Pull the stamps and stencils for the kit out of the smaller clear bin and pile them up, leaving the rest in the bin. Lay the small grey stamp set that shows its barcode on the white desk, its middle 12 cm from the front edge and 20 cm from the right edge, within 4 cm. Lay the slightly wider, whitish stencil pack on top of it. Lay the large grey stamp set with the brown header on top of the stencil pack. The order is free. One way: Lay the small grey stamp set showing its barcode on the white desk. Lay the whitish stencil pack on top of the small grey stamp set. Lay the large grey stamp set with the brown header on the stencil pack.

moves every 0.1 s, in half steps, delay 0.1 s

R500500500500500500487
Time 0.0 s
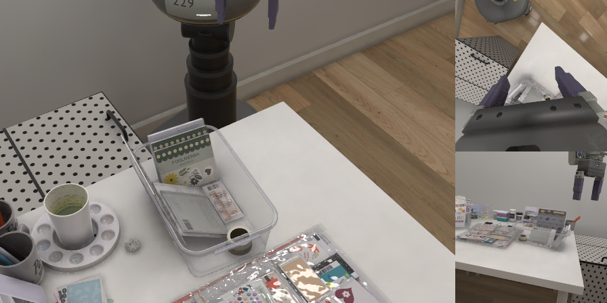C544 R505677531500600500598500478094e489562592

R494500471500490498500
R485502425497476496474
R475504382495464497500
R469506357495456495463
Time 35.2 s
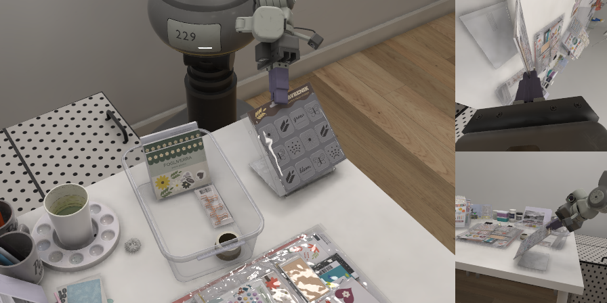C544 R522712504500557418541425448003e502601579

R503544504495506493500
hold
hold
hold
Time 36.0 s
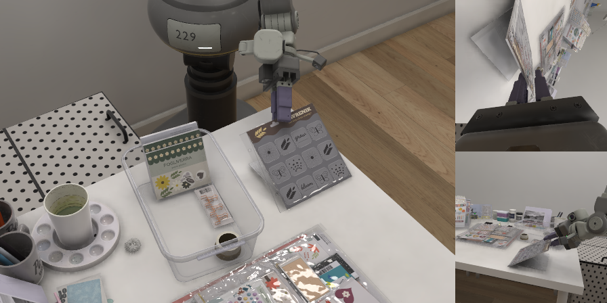C544 R523723505498552415531419450019e505611570

R488534518
R487542520500500500506
R488544518
R490544516
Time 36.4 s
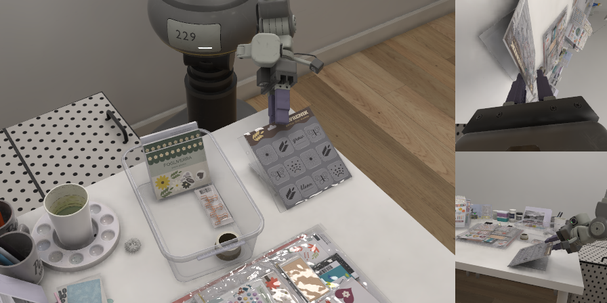C544 R522727507498552415531419450025e505615568

R492546513
R492548513
R492550511
R494550511
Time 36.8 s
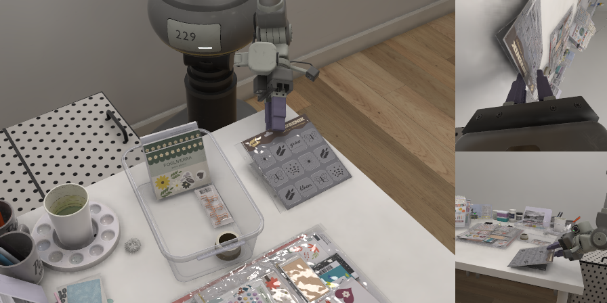C544 R520734509498552414531419450025e506621565

R495536507
hold
R498508502
R500502502
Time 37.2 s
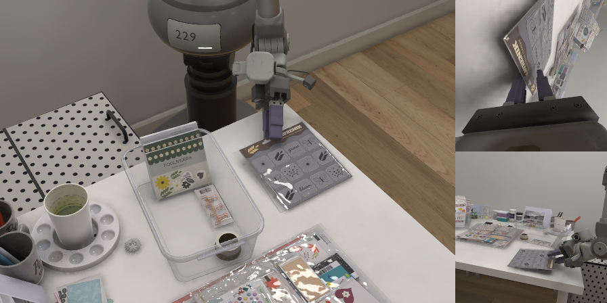C544 R520741511498552415531419450025e507627562

hold
hold
R495500509507500505500
R487500520514500510503
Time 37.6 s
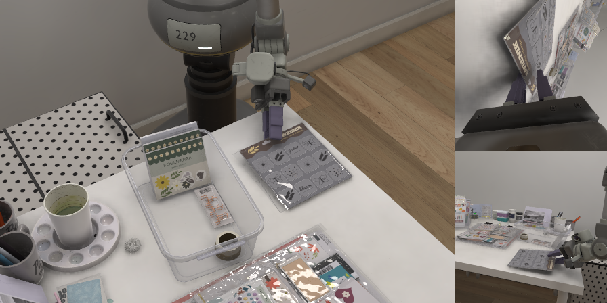C544 R520741511498552415531419450025e507627561

R480498531522500515500
R477490538529500518500
R483468539524500515500
R491440538516500510516
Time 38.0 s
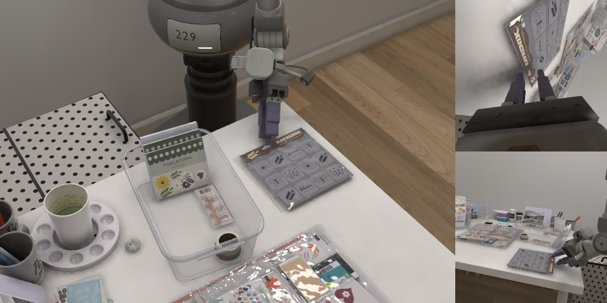C544 R517741515494561421537428441028e507623564

R499418535507500503500
R503408534502500502516
R505404532
R504408530500500500500
